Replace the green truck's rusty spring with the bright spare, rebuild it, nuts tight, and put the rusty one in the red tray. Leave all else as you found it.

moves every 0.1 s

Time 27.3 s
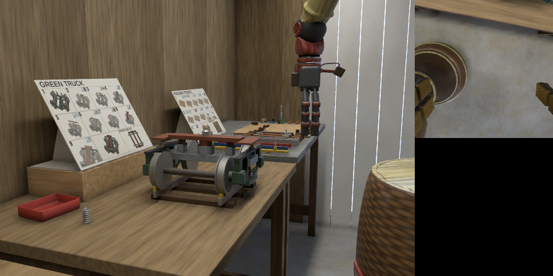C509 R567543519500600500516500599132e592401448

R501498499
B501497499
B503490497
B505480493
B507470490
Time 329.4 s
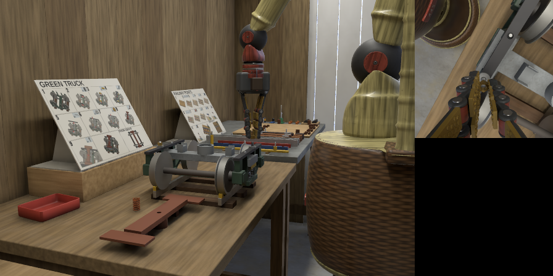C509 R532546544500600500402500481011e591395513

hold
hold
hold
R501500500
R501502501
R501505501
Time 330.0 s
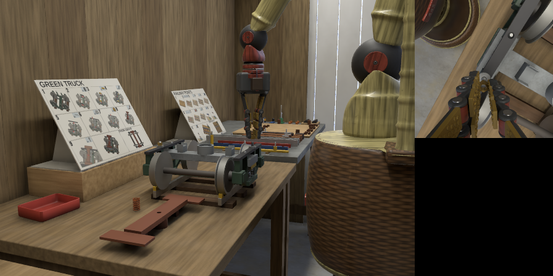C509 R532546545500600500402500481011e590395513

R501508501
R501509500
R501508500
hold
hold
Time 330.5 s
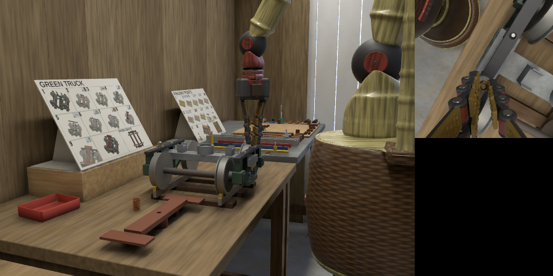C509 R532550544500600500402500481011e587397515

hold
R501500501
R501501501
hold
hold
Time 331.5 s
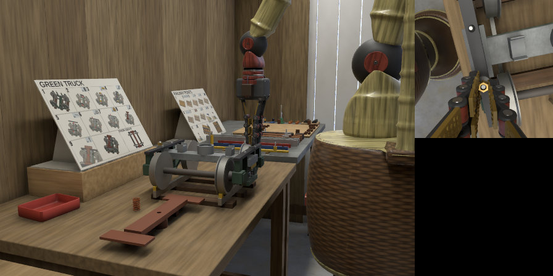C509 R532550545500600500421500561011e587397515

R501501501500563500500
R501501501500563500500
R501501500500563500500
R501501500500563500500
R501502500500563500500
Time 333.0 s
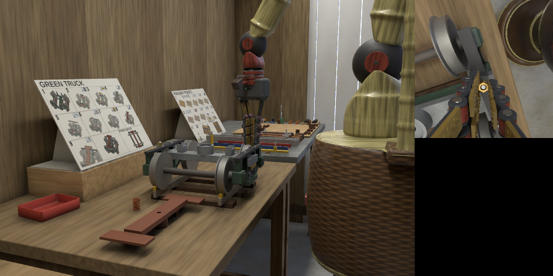C509 R532550544500600500571500430010e586397515

R500502501500563501500
R500502501500563500500
R501502501500563500500
R501502501500559500514
R501502501500539500510
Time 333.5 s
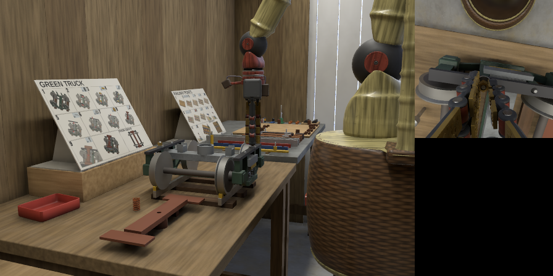C509 R532550544500600500475500403010e586397515

hold
hold
hold
R501501501
hold
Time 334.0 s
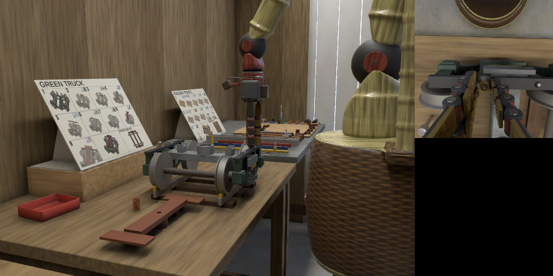C509 R532551545500600499469500405021e586397516

hold
R502498500500496501500
R501498500500476500500
R501498500500454500500
R500498501500441500500
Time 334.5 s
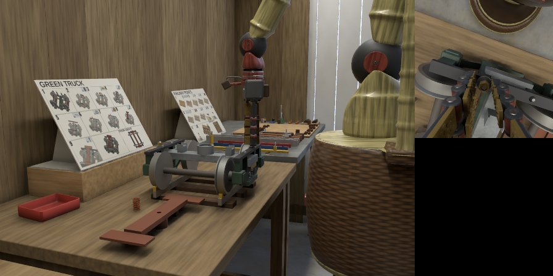C509 R532551545500600500511500401021e586397515

R501499501500438501500
R501498500500437501500
R502498500500438500500
R501498500501438500500
R501499500500438500500
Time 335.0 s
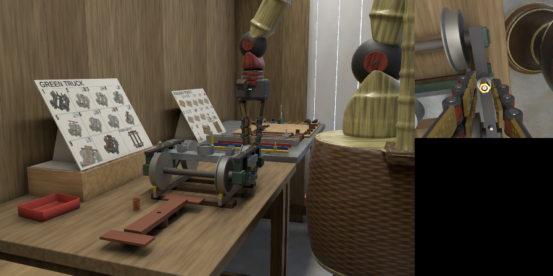C509 R532551545500600500593500463021e586397515

R501498500500437500500
R501498501500437500500
R502498500500438500500
R502499500500438500500
R501498500500438500500
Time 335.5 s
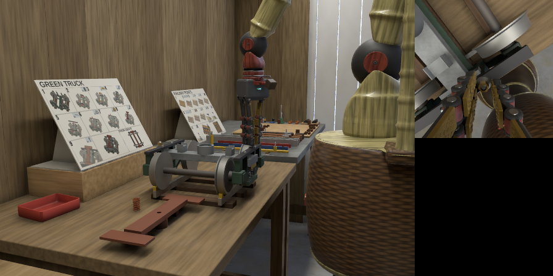C509 R532551545500600500575500566021e587397515

R501498500500438500500
R501498500500438500500
R501498500500437500500
R501498501500437500500
R501498501500438500500
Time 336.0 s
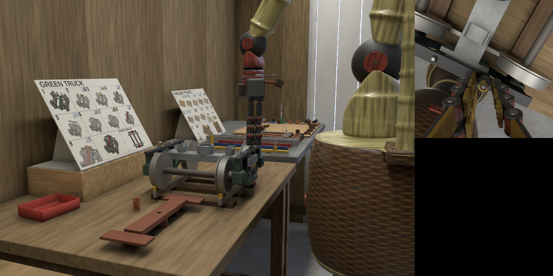C509 R532550545500600500476500597021e587396515

R501499500500438500500
R501498500500438501500
R501498500500437501500
R501498500500437500500
R501499500500438500500
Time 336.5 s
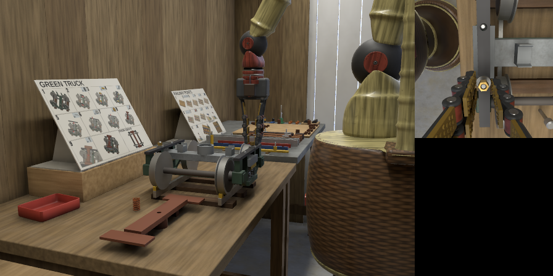C509 R532550545500600500403500524021e587396515

R501499500500442500486
R501498501500462500500
R502498500500484500500
hold
hold
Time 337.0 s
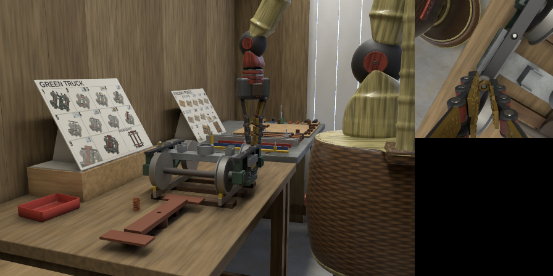C509 R532550545500600500402500479013e587396515

hold
hold
hold
hold
hold
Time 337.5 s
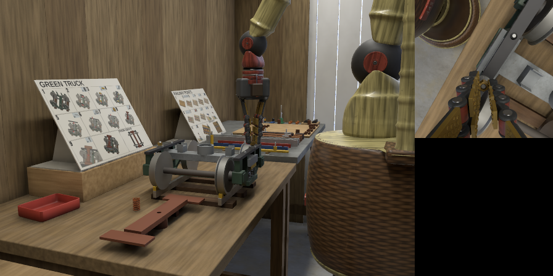C509 R532550545500600499402500480011e587396515

hold
hold
R501499501500524500500
R501499501500548500500
R501499501500561500500
R501499501500562500500
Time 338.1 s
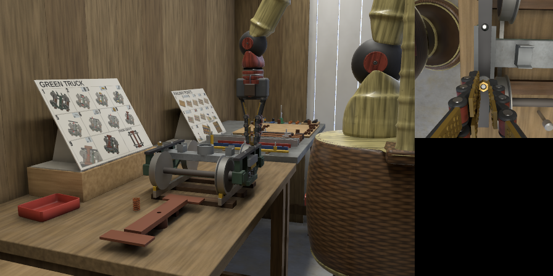C509 R532550545500600499409500542011e587396515

R501499501500563500500
R501499500500563500500
R501499500500562500500
R501499500500562500500
R501499500500562500500
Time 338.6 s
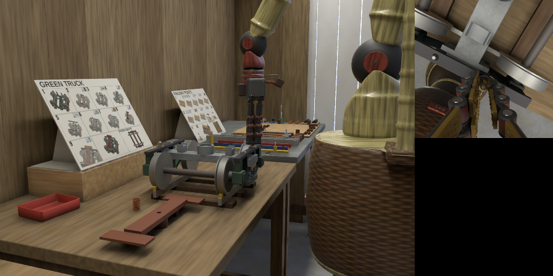C509 R532550545500600500495500600010e587396515

R501499500500563500500
R501499500500563500500
R501499500500562500500
R501499500500562500500
R500499501500562500500
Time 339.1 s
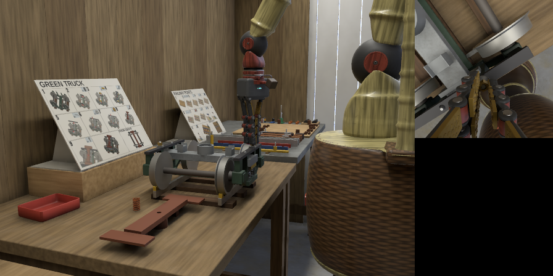C509 R532550545500600500586500550010e587396515

R500499501500563500500
R500499501500563500500
R500499501500562500500
R500499501500562501500
R500499501500562501500
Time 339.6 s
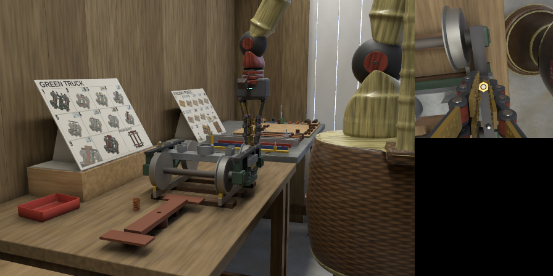C509 R532550544500600500585500447010e586396515

R500499501500563500500
R500499501500563500500
R501499501501562500500
R501499501501562500500
R501499501500558500514
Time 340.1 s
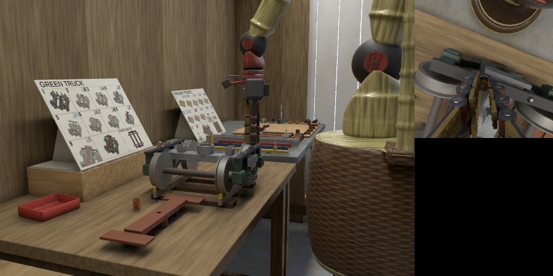C509 R532550544500600500492500400010e586396515

R501499501500539500510
hold
hold
hold
hold
hold
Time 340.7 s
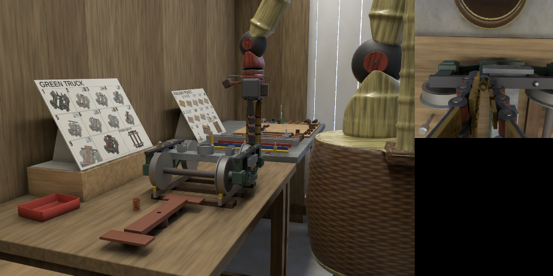C509 R532550544500600499469499405011e586396515

hold
hold
hold
R502498500500496500500
R501498500500476500500
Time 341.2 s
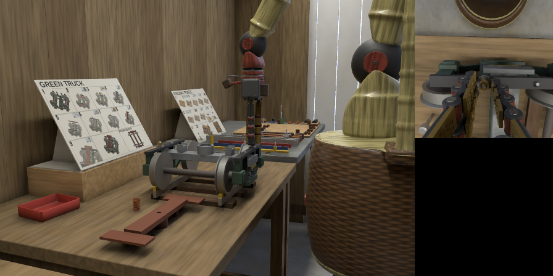C509 R532550545500600500471500404021e586396515

R501499501500454501500
R501499500500441501500
R502499500500438500500
R501498500500437500500
R501499500500437500500
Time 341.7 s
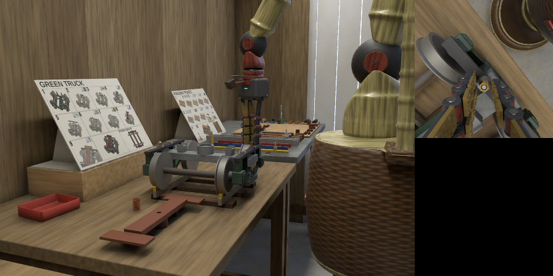C509 R532550545500600500561500421021e586396515

R501499501500438500500
R501499500500438500500
R501498500500438501500
R501498500500437501500
R502498501500437500500
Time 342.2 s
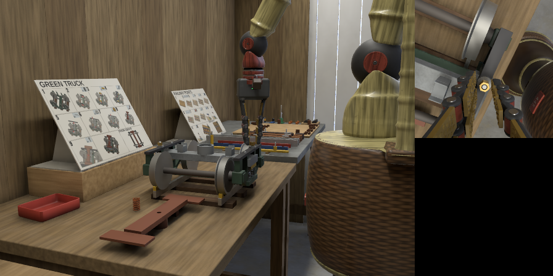C509 R532550545499600500599501517021e587396515

R501499501500438500500
R501499500500438500500
R501499500500438500500
R502499500500437500500
R501499500500438500500
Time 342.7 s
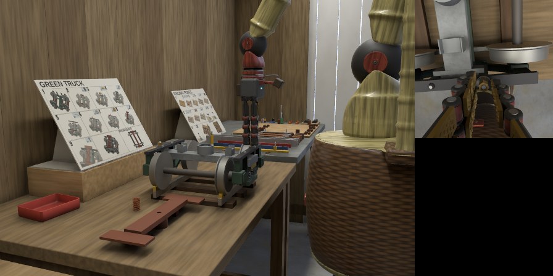C509 R532550545500600500530501595021e587396515

R501499500500438500500
R501498500500438501500
R501498501500437501500
R501498501501437500500
R501499500501438500500
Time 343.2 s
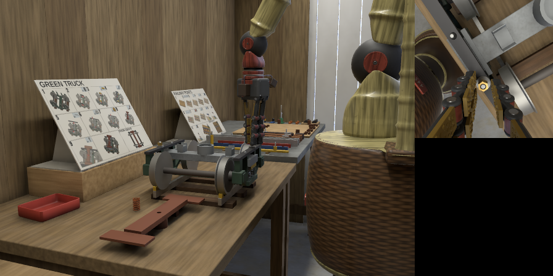C509 R532550545500600500429500571021e587396515

R501499500500438500500
R501499500500438500500
R501498500500441500486
R502499500500462500500
R502499500500484501500
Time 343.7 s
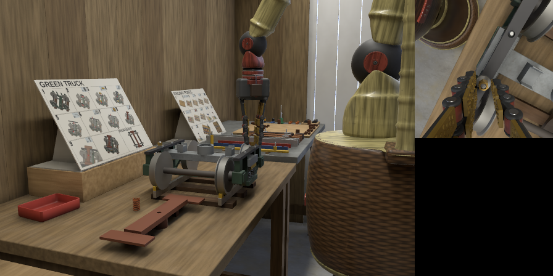C509 R532550545500600500402500482021e586396515

hold
R501498500500500500500
hold
hold
hold
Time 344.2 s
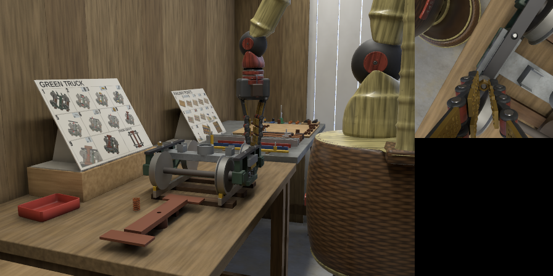C509 R532550545500600500402500479012e587396515

hold
hold
hold
hold
hold
hold
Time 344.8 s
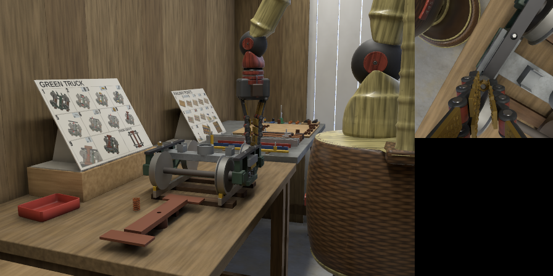C509 R532550545500600500402500479011e587396515

R501499501500524500500
R501499501500548500500
R501499501500562500500
R501499501500562500500
R501499501500562500500
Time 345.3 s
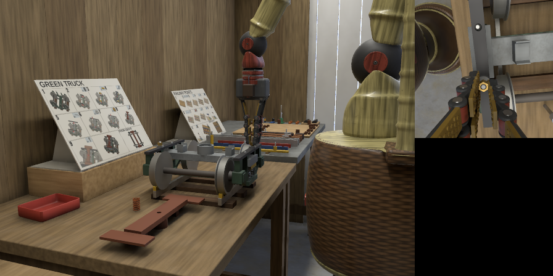C509 R532550545500600500414500552011e586396515

R501499501500562500500
R501499500500563501500
R501499500500563501500
R501499500500562500500
R501499500500562500500
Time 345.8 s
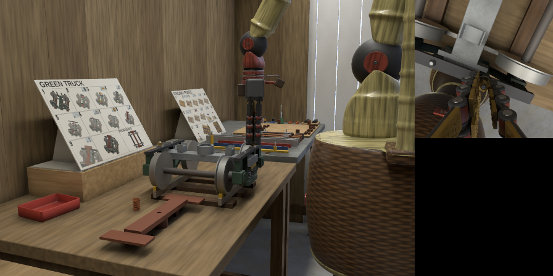C509 R532550545500600500506500600010e586396515

R501499500500562500500
R501499500500563501500
R501499500500563501500
R500499501500562500500
R500499501500562500500
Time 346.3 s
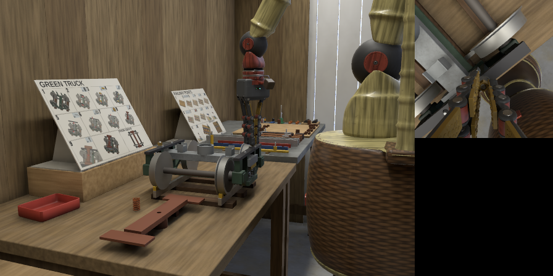C509 R532550545500600500591500541010e586396515

R500499501500562501500
R500499501500563501500
R500499501500563501500
R500499501500563500500
R500499501500562500500
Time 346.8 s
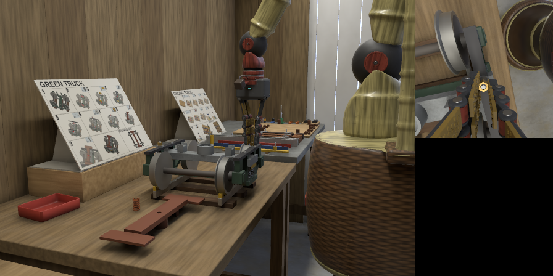C509 R532550544500600500578500437010e586396515

R500499501500562500500
R501499501500562500500
R501499501501562500500
R501499501501559500515
R501499501500539500510
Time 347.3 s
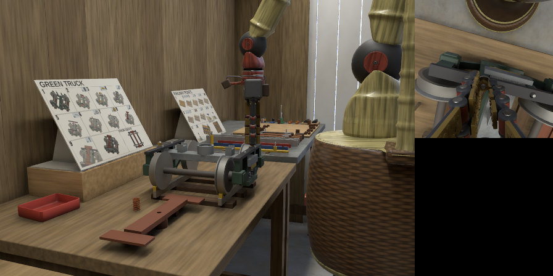C509 R532550544500600500482500402010e586396515

hold
hold
hold
hold
R502499500501496500500
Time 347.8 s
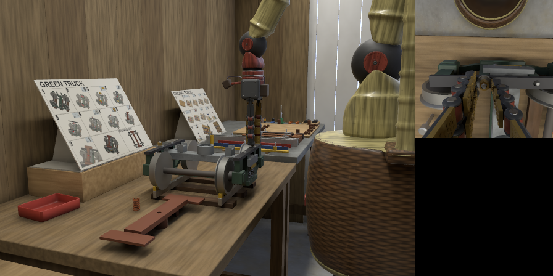C509 R532551545500600499469499405021e586396515

R502498500501476501500
R501498500500453501500
R501498500500440500500
R501499501500438500500
R501499501500438500500
